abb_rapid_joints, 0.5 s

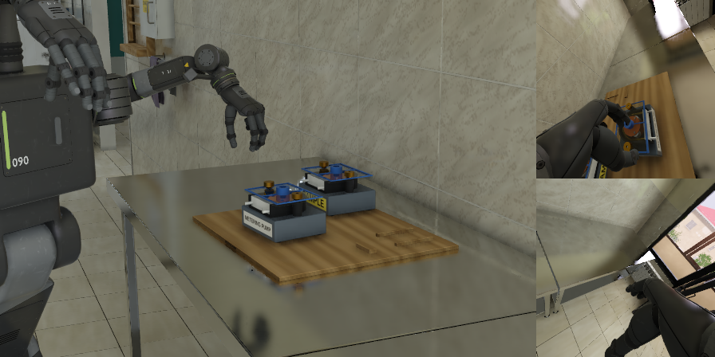R joints 113 42 -66 97 -99 105 -129, 461 -198 452, 0 0 -100, 100 0 0, 96, tips 15 -12 123, 21 106 124, 4 106 125, -13 107 122, -28 104 102. L joints 100 147 -79 122 -74 74 157, 108 551 221, 1 0 -100, -100 -4 -1, 48, tips 15 -15 124, 24 -78 126, 6 -78 125, -10 -40 66, -22 -39 60. Torso joints 360. Camera 1436 -937 616, -63 74 -23, 77 64 -2
T_ROB_R: MoveAbsJ [112.7,42.2,-65.9,96.8,-99.2,105.1,-128.9], vmax, fine, tool0;
T_ROB_R: g_MoveTo 96.0;
T_ROB_R: Set_thumb [14.9,-12.0,123.1];
T_ROB_R: Set_index [21.1,105.6,124.2];
T_ROB_R: Set_middle [3.9,106.3,125.3];
T_ROB_R: Set_ring [-12.6,106.7,121.6];
T_ROB_R: Set_little [-28.2,104.4,102.2];
T_ROB_L: MoveAbsJ [100.1,146.6,-78.9,121.9,-74.1,73.7,157.2], vmax, fine, tool0;
T_ROB_L: g_MoveTo 47.6;
T_ROB_L: Set_thumb [14.5,-15.3,124.4];
T_ROB_L: Set_index [23.8,-78.3,125.6];
T_ROB_L: Set_middle [6.0,-77.5,124.9];
T_ROB_L: Set_ring [-9.8,-40.4,66.0];
T_ROB_L: Set_little [-21.7,-39.3,59.5];
Set_torso [360.1];

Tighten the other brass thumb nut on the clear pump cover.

Stop;
